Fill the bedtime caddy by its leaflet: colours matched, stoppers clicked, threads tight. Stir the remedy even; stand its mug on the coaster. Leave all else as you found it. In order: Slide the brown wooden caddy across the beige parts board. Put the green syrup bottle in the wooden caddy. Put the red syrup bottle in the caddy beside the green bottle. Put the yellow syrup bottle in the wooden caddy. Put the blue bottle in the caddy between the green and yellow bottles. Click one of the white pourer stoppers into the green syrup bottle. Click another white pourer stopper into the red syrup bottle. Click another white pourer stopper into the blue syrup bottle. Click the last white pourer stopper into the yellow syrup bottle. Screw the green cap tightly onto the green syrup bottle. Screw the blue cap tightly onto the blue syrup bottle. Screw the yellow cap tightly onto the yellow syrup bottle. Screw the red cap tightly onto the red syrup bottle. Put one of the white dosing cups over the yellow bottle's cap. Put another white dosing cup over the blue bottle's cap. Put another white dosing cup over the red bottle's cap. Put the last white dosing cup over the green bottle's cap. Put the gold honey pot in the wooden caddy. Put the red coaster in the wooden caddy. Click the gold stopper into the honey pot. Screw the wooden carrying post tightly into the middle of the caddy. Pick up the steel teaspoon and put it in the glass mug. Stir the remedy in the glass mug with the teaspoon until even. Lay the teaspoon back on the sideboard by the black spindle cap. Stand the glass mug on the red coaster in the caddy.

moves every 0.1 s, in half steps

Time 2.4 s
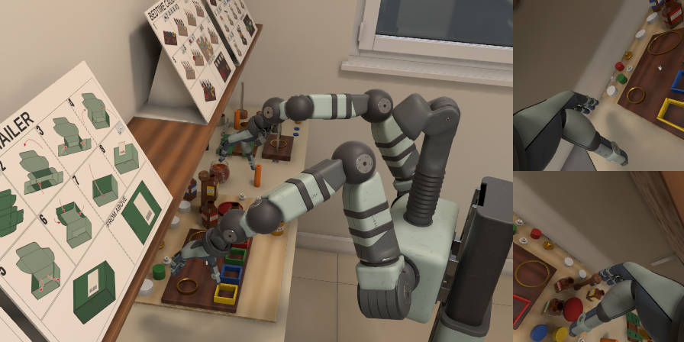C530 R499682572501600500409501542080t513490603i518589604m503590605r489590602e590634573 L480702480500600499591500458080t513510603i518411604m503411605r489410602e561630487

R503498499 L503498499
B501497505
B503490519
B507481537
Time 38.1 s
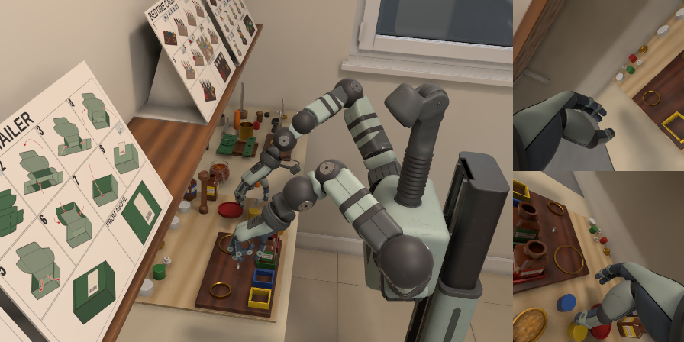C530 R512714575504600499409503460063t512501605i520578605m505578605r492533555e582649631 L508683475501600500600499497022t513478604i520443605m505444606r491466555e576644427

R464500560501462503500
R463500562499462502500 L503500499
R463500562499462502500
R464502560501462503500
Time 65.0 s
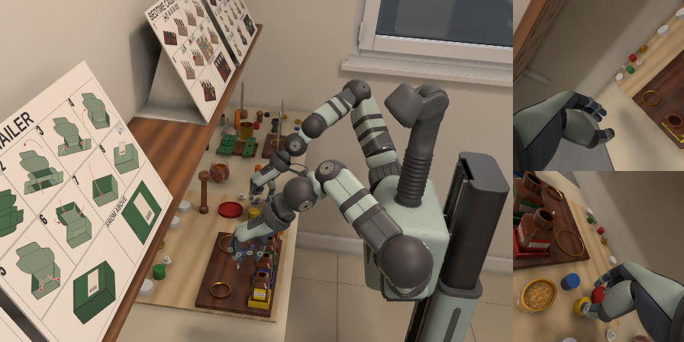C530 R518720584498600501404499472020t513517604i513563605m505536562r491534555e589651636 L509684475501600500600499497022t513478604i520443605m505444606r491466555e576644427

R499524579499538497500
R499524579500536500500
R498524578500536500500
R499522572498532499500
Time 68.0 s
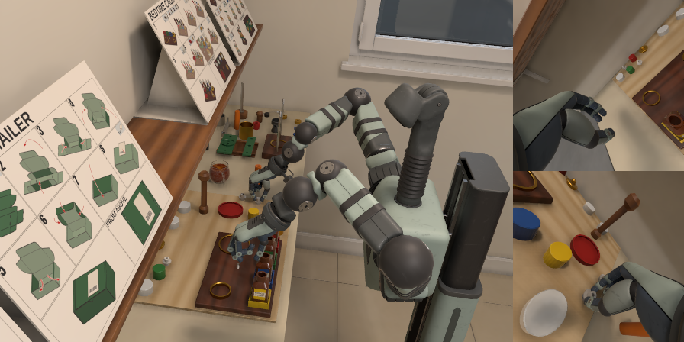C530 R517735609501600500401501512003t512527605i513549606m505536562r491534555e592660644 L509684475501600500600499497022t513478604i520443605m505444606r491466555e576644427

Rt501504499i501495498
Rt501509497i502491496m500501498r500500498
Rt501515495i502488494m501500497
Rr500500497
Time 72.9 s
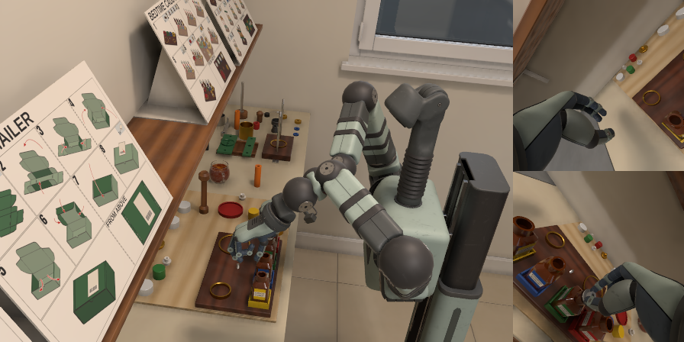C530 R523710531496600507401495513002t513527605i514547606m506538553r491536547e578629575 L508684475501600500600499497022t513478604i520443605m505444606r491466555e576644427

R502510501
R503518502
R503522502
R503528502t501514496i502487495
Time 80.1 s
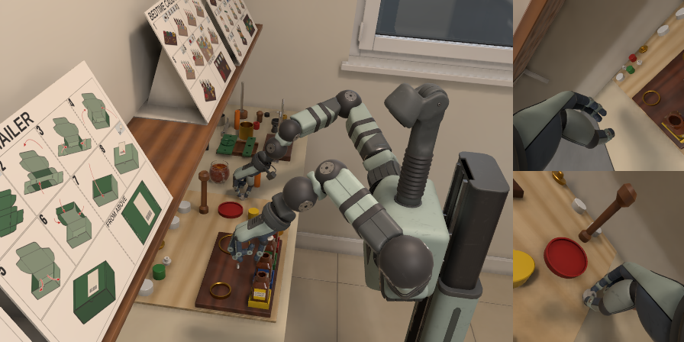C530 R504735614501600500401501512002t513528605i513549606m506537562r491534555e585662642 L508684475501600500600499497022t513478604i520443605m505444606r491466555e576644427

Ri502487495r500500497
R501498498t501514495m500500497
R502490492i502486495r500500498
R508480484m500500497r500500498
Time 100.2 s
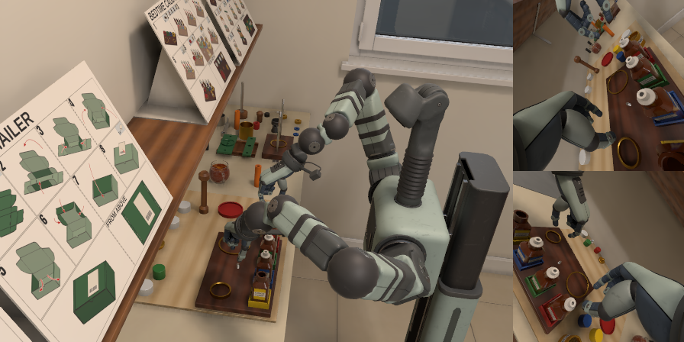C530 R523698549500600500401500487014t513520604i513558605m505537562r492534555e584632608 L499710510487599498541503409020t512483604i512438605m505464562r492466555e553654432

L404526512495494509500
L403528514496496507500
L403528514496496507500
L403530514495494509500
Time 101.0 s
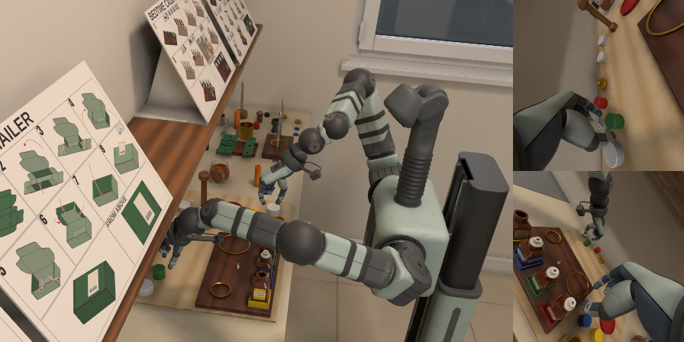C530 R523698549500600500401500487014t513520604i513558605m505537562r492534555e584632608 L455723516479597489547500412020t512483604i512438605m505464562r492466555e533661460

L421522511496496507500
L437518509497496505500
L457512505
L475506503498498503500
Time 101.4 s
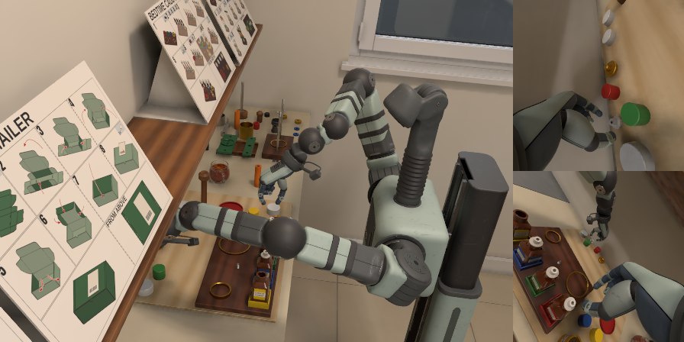C530 R523698549500600500401500487014t513520604i513558605m505537562r492534555e584632608 L441727518476596486549500413020t512483604i512438605m505464562r492466555e527670473

L490502501
hold
L503498499
hold
hold
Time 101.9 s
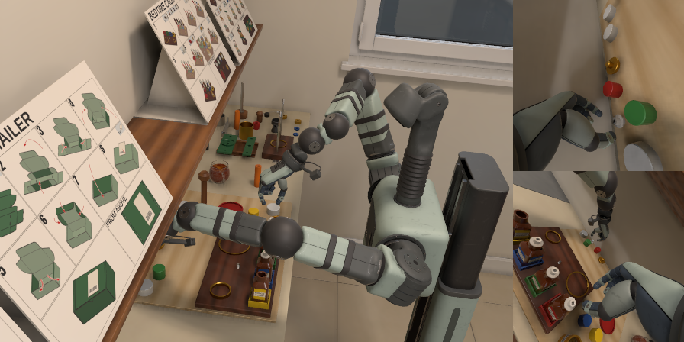C530 R523698549500600500401500487014t513520604i513558605m505537562r492534555e584632608 L439728518476596486550500413020t512483604i512438605m505464562r492466555e526671475

L503504502
L505512503502500501500t500498500
L505522503t500495500i500504500
L503524499
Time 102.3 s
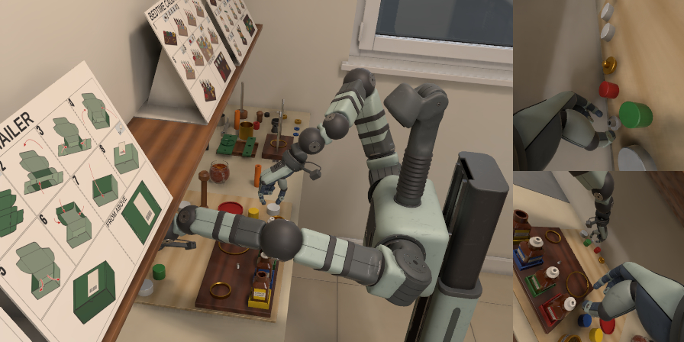C530 R523698549500600500401500487014t513520604i513558605m505537562r492534555e584632608 L439732519475596486550501413015t512480604i512440605m505464562r492466555e526673474

L503520499t500496500
L503514499t500497500i500504500
Lt500497500
Lt500497500i500504500
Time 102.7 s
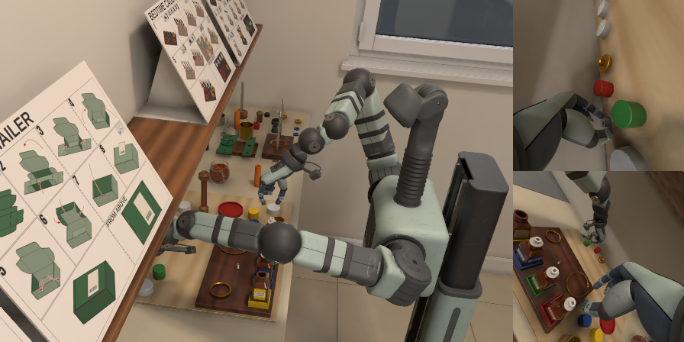C530 R523698549500600500401500487014t513520604i513558605m505537562r492534555e584632608 L439734519475596486550500413010t513477604i512444605m505464562r492466555e526674474

Lt500497500i500504500
Lt500497500i500504500
Lt500497500i500504500
Lt500497500i501504500
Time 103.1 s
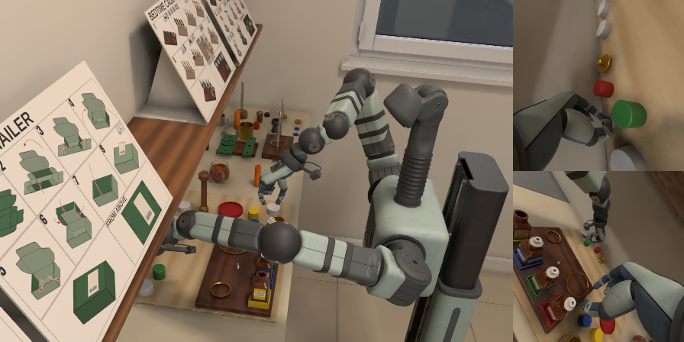C530 R523698549500600500401500487014t513520604i513558605m505537562r492534555e584632608 L439734519475596486550500413005t513473604i513448605m505464562r492466555e526674474

Lt500496500i501504500
Lt500496500i501504500
Lt500498499i500503499
Lt501493497i501507497m500500498r500500498
Lt501488495i501512495m500500497
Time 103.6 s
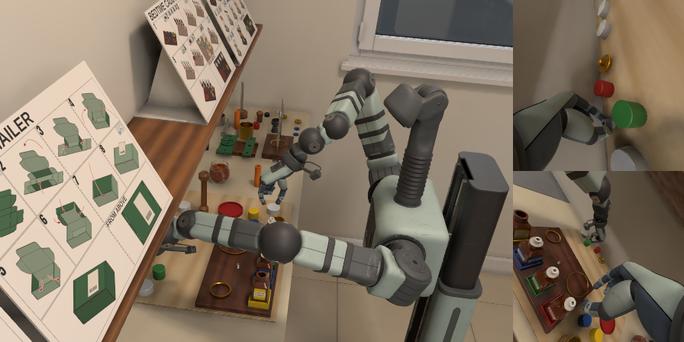C530 R523698549500600500401500487014t513520604i513558605m505537562r492534555e584632608 L439734519475596486550500413003t513472604i513450605m505464562r492466555e526674474

L505486499t501488496i502511496r500500497
L509470496500502500500m500500497
L520452491500506500500i502512496r500500498
L535440484500508500500t501490497m500500497r500500498e517462464
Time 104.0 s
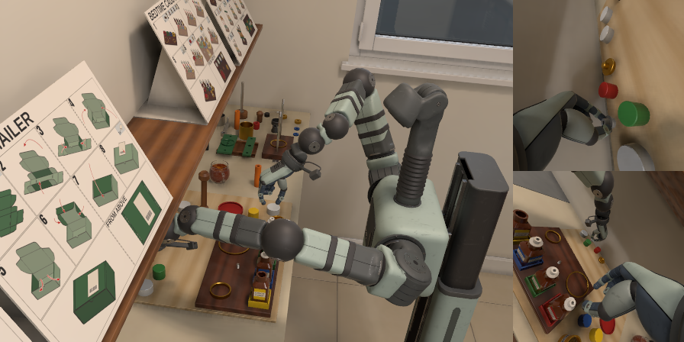C530 R523698549500600500401500487014t513520604i513558605m505537562r492534555e584632608 L441728518475596487548500412002t513471604i514450605m506463558r492466552e527670472

L558438477500510500500e528452438
L579444473500512500500m500500497r500500498
L594456472500514500500
L601466472500514500500m500500498r500499498
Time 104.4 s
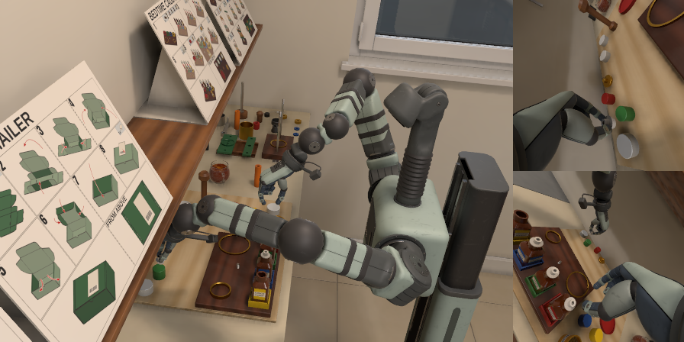C530 R523698549500600500401500487014t513520604i513558605m505537562r492534555e584632608 L456716512473596489540501408002t513471604i513450605m506463555r492466550e536658456

L603470473501514498500
L604472474501514498500e554482425
L604474474499514497500m500499499r500499499e554490430
L604474474499514497500
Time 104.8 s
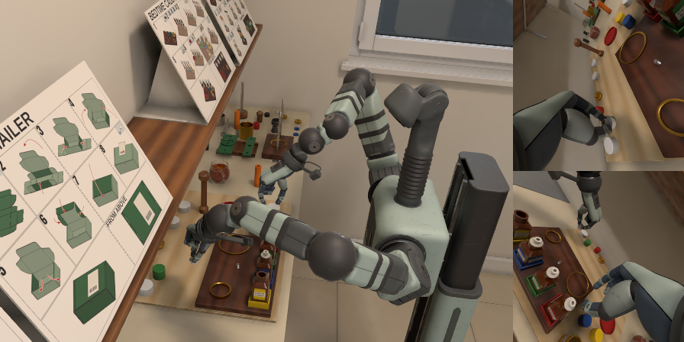C530 R523698549500600500401500487014t513520604i513558605m505537562r492534555e584632608 L478710506472596492530501405002t513471604i513450605m506463554r492465548e548653439

L604476474501512498500
L604478474500512500500
L604482474498514499500
L602488475499514497500e553526446
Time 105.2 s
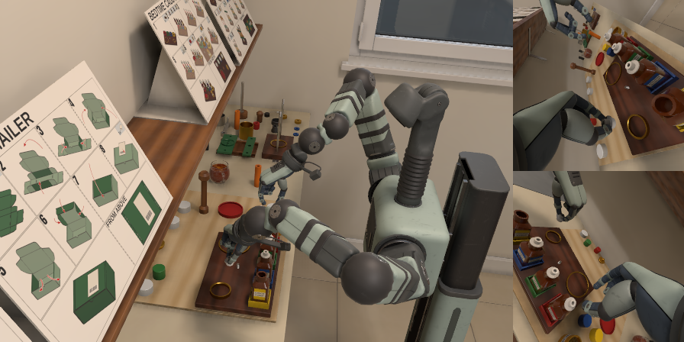C530 R523698549500600500401500487014t513520604i513558605m505537562r492534555e584632608 L501706500470595494521500402002t513471604i513450605m506462553r492464548e562654425

L589496476499512497500e538542448
L572504480499510497500e523546458
L549508488499506497500e512536472
L529506494500504500500e505524484
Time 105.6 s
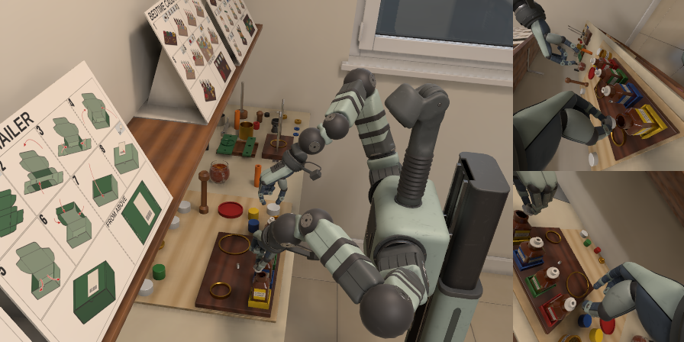C530 R523698549500600500401500487014t513520604i513558605m505537562r492534555e584632608 L516706495471596496514500401002t513471604i513450605m506462553r492464548e568663415

L514502499e501510494
L506498501e498502499
L503498502499500497500
hold
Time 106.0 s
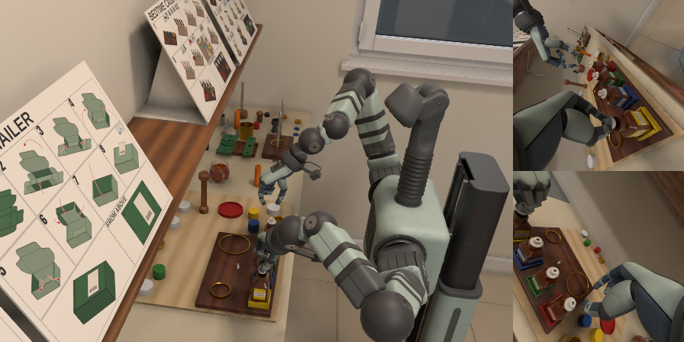C530 R523698549500600500401500487014t513520604i513558605m505537562r492534555e584632608 L518707495471596496513500401002t513471604i513450605m506462553r492464548e569665414

hold
hold
hold
L503504499504500505500
L503510499509498508500
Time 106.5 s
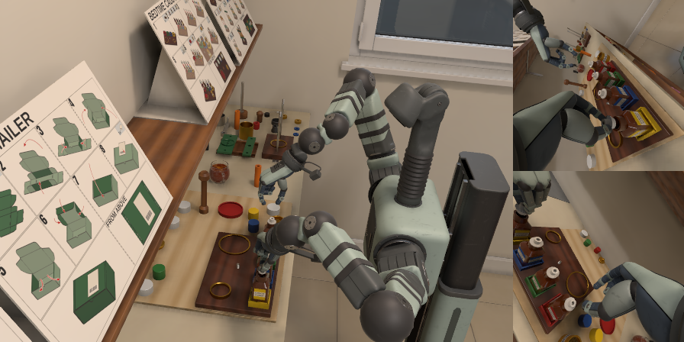C530 R523698549500600500401500487014t513520604i513558605m505537562r492534555e584632608 L518707495470595497513501401002t513471604i513450605m506462553r492464548e569666414

L503512499
L503512499
hold
hold
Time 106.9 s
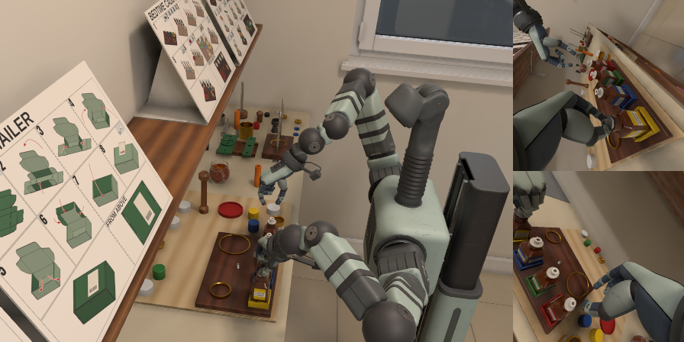C530 R523698549500600500401500487014t513520604i513558605m505537562r492534555e584632608 L518710494469595500514505401002t513471604i513450605m506462553r492464548e570669412

hold
L502498501
hold
hold
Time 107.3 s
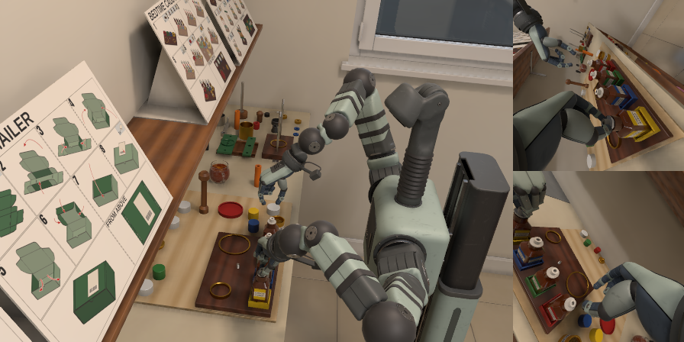C530 R523698549500600500401500487014t513520604i513558605m505537562r492534555e584632608 L518710494468595500514505401002t513471604i513450605m506462553r492464548e570669412

L502508501
L502518501
L503522502
L502528501
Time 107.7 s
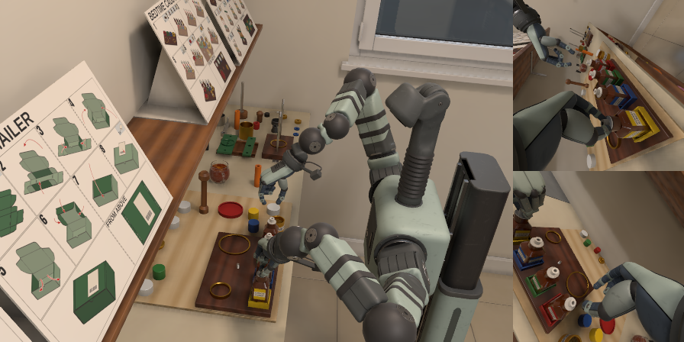C530 R524697549500600500401500487014t513520604i513558605m505537562r492534555e584632608 L518711495467594500514505401002t511471604i513450605m506462553r492464548e570670412

hold
hold
L501514498
L501502498
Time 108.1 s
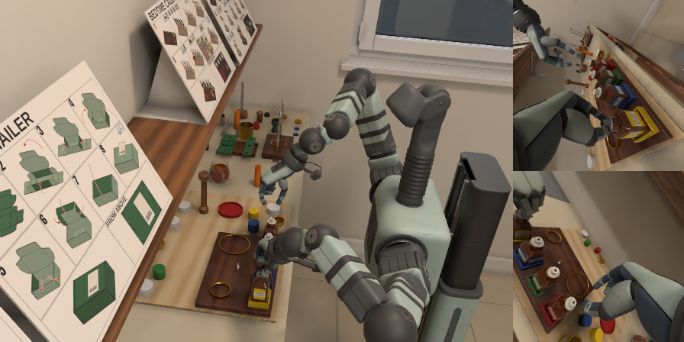C530 R524698549500600500401500487014t513520604i513558605m505537562r492534555e583632608 L518711495467594500514505401002t511472604i513451605m506462553r492464548e570670412

L502492501
L502484501500500500500
Lt502491498i502509497m500500499r500499499
Lt500491497
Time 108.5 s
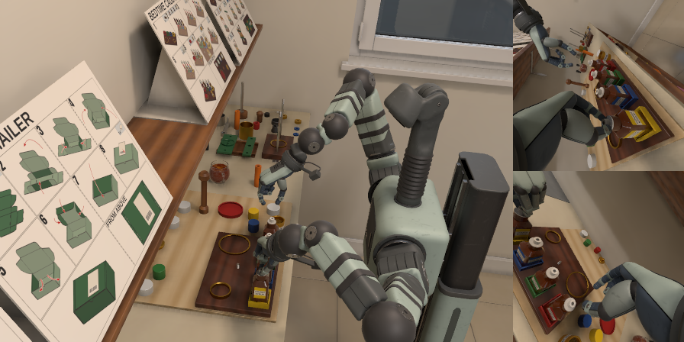C530 R523698549500600500401500487014t513520604i513558605m505537562r492534555e584632608 L518709494468595500514505401002t513471604i513450605m506462553r492464547e570669412

L503496502
hold
hold
L502504501t500496499i500505498
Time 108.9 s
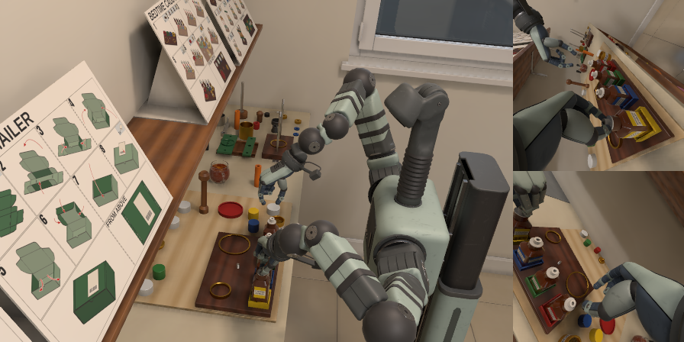C530 R523698549500600500401500487014t513520604i513558605m505537562r492534555e584632608 L518709494468595500514505401002t512471604i514450605m506462552r492463547e570669412

L502508501t500500501i499500500
Lt500501500i500499500
hold
Lt500501499i500499500
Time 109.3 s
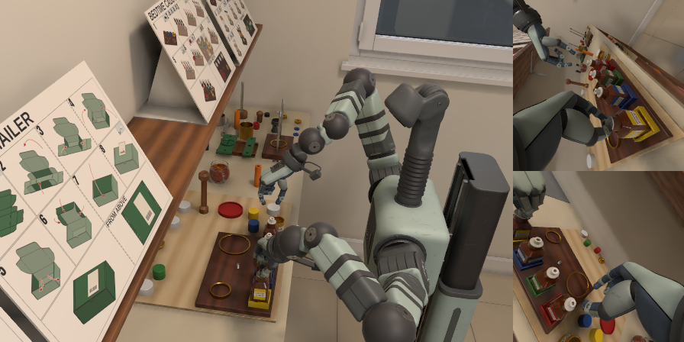C530 R523698549500600500401500487014t513520604i513558605m505537562r492534555e584632608 L518710494468595500514505401005t512473604i514449605m506462552r492463547e570669412

Li500498500
Lt500505500i500495500m500500501
Lt501506500i500494500m500501505r500501504
Li499495500m500502506
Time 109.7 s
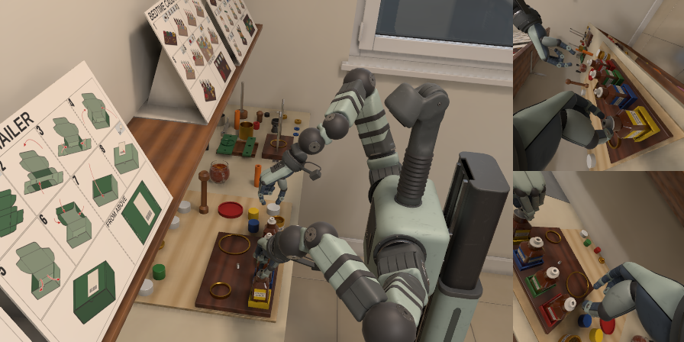C530 R523698549500600500401500487014t513520604i513558605m505537562r492534555e584632608 L518710494468595500514505401012t512478604i514444605m506463555r492464549e570669412

Lt500502501m500501506r500501504
L503496502t500501501m500500505r500501504
L503490502r500501504
L502484501r500501504
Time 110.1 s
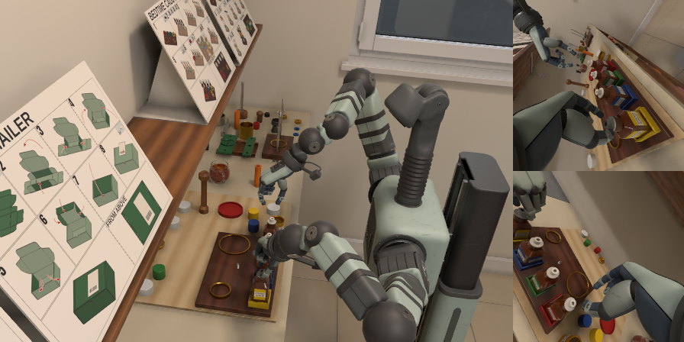C530 R523698549500600500401500487014t513520604i513558605m505537562r492534555e584632608 L518709494468595500514505401014t512480605i513442605m506464561r492466554e570669412

L502482501m499500501
L502484501
L502490501
hold
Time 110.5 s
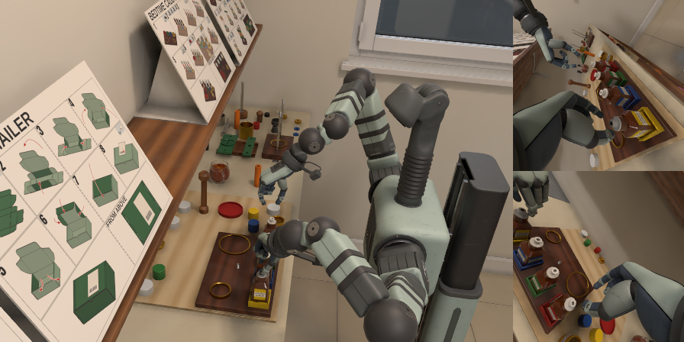C530 R523698549500600500401500487014t513520604i513558605m505537562r492534555e584632608 L518706494468595500514505401014t512480605i513442605m505464562r492466556e570668412

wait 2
L503498502t500503500i500495501m500500504
Lt500512502i501485502m500497518
Lt500523500i504477500m499480535
Lt500526498i504478498m498454537
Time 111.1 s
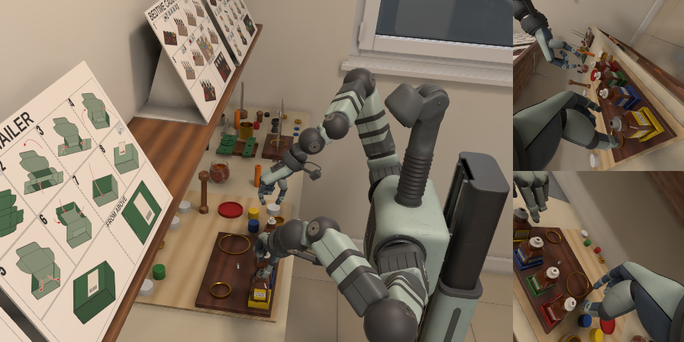C530 R523698549500600500401500487014t513520604i513558605m505537562r492534555e584632608 L518706494468595500514505401044t512496606i515423607m504454591r492466556e570667412

Lt501519497i506484497m500455523
Lm502466507
Lt500504499m502484500
hold
